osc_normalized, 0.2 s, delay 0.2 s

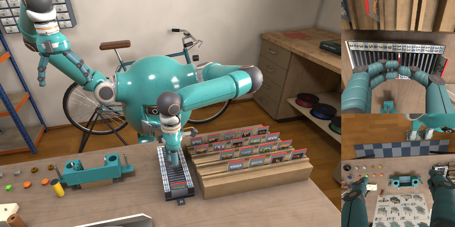R 311 -310 324, 0 0 -100, 0 100 0, 126, tips 0 -75 146, 12 74 147, -12 74 147. L 497 -2 55, 0 -1 -100, 100 -1 0, 0, tips 0 9 129, 12 -6 130, -12 -6 130. Base. Camera 1010 -64 598, -83 11 -55, 17 98 -6

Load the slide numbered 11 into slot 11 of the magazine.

[0.000, 0.000, 0.000, 0.000, 0.000, 0.000, -1.00, 0.000, 0.000, 0.000, 0.000, 0.000, 0.000, 0.000, 0.000, 0.000, -0.001, -0.001, -0.007, 0.000, 0.000, 0.000, 1.00, 0.000, 0.050, 0.030, 0.000, -0.040, 0.023, 0.000, -0.043, 0.024, 0.000, 0.000, 0.000]
